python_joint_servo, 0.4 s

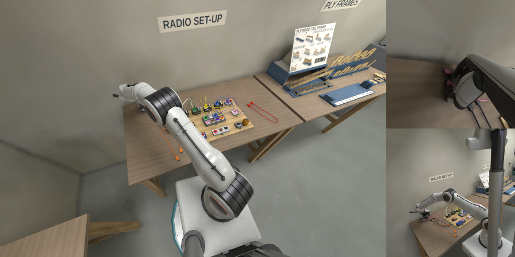R joints -30 54 65 -58 55 71, 789 309 -4, 2 2 -100, 88 -47 0, 0, tips 24 51 153, 26 82 155, 9 62 99, -14 57 89, -30 56 80. Torso joints 508. Base. Camera 13 140 714, 57 -15 -81, -25 -97 0
arm.servo_j([-0.526, 0.951, 1.126, -1.011, 0.957, 1.236])
arm.gripper.move(0.000)
arm.move_thumb(0.024, 0.051, 0.153)
arm.move_index(0.026, 0.082, 0.155)
arm.move_middle(0.009, 0.062, 0.099)
arm.move_ring(-0.014, 0.057, 0.089)
arm.move_little(-0.030, 0.056, 0.080)
torso.move(0.508)
base.move(0.000, 0.000, 0.000)

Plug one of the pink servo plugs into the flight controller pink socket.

arm.servo_j([-0.526, 0.924, 1.129, -0.999, 0.980, 1.201])
arm.move_thumb(0.026, 0.058, 0.151)
arm.move_index(0.027, 0.075, 0.153)
arm.move_middle(0.009, 0.062, 0.092)
arm.move_ring(-0.014, 0.058, 0.082)
arm.move_little(-0.030, 0.057, 0.075)
